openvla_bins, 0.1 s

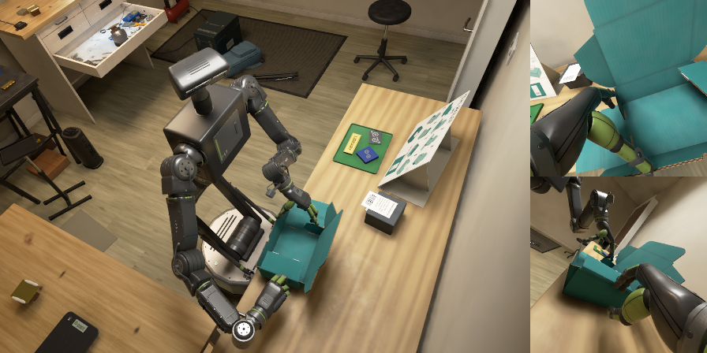R 48 376 1239, 41 6 91, 42 -90 -13, 36, tips 15 21 124, 24 72 125, 6 73 125, -10 41 66, -21 39 59. L 129 161 1378, 2 82 58, -96 -15 25, 96, tips 35 33 112, 23 -117 119, 4 -93 125, -10 -38 58, -22 -38 54. Base. Camera 2138, -11 -60 -79

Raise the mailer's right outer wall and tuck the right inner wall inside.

128 128 128 128 128 128 96 128 128 128 128 128 128 128 128 128 128 128 128 128 128 128 127 126 126 128 128 128 254 128 128 128 128 130 129 128 128 128 128 128 128 128 128 128 128 128 128
